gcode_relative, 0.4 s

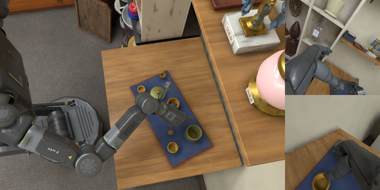R 667 -356 102, 54 23 -81, 39 -92 0, 46, tips 15 5 124, 15 88 126, 6 44 75, -10 40 67, -21 39 60. L 383 155 548, 42 -83 -36, -90 -43 -6, 96, tips 15 12 123, 21 -106 124, 4 -106 125, -13 -107 122, -28 -104 102. Camera 389 -572 1041, 14 35 -93, 93 -36 1

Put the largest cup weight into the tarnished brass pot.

T1 G91 G1 X-1.4 Y7.2 Z1.2 A0.0 B0.1 C0.5 S45.8
